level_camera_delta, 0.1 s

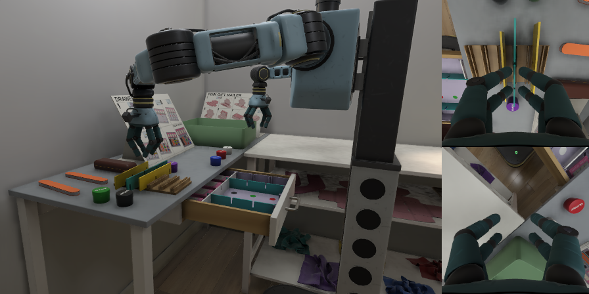R 168 164 1239, 0 100 0, -92 0 -38, 46, tips 19 -31 131, 19 32 131, -19 31 131, -19 -31 131. L -229 199 827, 0 100 0, -95 0 32, 9, tips 19 12 131, 19 -13 131, -19 -12 131, -19 13 131. Base. Camera 384, 0 21 98, 100 -2 0

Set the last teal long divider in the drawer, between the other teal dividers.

R500500500500500500500t500500500i500500500m500500500r500500500 L507500519500500500499i500501500m500500500r500500500 B500500500
